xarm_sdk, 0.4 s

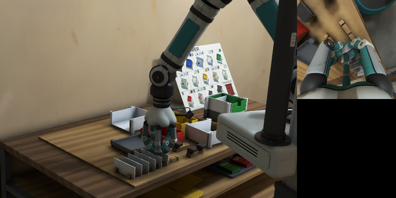R 378 295 860, 0 0 -100, -40 92 0, 25, tips 0 -20 146, 19 -7 146, 12 17 147, -12 17 146, -19 -6 146. Base. Camera -932 890 1447, 89 -37 -28, -37 -93 5
arm.set_servo_cartesian([377.8, 295.5, 859.6, -179.9, -0.3, -156.7])
arm.set_gripper_position(134)
arm.move_thumb(0.0, -20.4, 146.4)
arm.move_index(19.4, -6.7, 146.4)
arm.move_middle(11.6, 16.6, 146.6)
arm.move_ring(-12.4, 16.6, 146.5)
arm.move_little(-19.4, -6.4, 146.4)
base.move(0.0, 0.0, 0.0)

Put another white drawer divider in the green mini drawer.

arm.set_servo_cartesian([378.3, 295.0, 852.9, -179.9, -0.2, -156.4])
arm.set_gripper_position(137)
arm.move_thumb(0.0, -21.1, 146.5)
arm.move_index(18.6, -6.5, 146.3)
arm.move_middle(11.8, 16.6, 146.6)
arm.move_ring(-12.7, 16.5, 146.6)
arm.move_little(-19.5, -6.5, 146.3)
base.move(-0.1, -0.2, 0.0)
